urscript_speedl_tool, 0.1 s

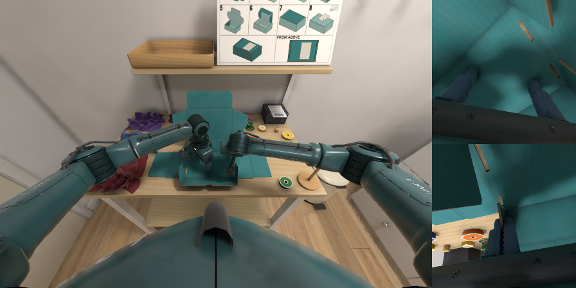R 76 476 424, 4 80 60, -100 1 5, 3. L -61 512 384, 0 100 0, -58 0 81, 84. Base. Head 0 46. Camera 528, 0 72 70, 100 0 0

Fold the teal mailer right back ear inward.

speedl(in_tool([0.000, 0.000, 0.000, 0.00, 0.00, 0.00]), a=5) # right
rq_move(246) # right
speedl(in_tool([-0.005, -0.004, -0.182, 0.05, 0.01, 0.10]), a=5) # left
rq_move(73) # left
set_base([0.000, 0.000, 0.00])
set_head([0.00, 0.00])
